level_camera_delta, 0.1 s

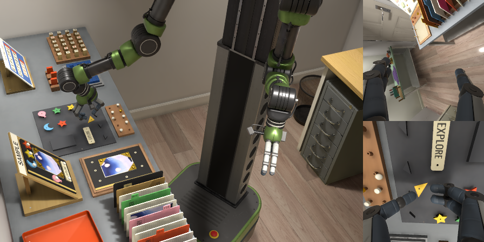R -292 1403 1518, 2 100 2, -87 3 -50, 25, tips 0 -21 130, 12 20 131, -12 20 131. L 352 1113 998, -16 65 -74, 13 76 64, 126, tips 0 75 145, 12 -74 147, -12 -74 147. Base. Camera 1434, 5 68 73, 100 -8 0

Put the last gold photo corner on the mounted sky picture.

R495500508501542497499t500500500i500500500m500500500 L499500500 B500500500
